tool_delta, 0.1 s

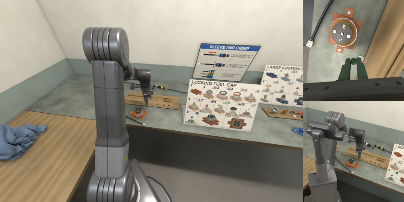R -37 562 609, 1 100 0, -23 0 97, 13. Camera 643, 0 67 75, 100 0 0

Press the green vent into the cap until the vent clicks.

R540486501500501500487
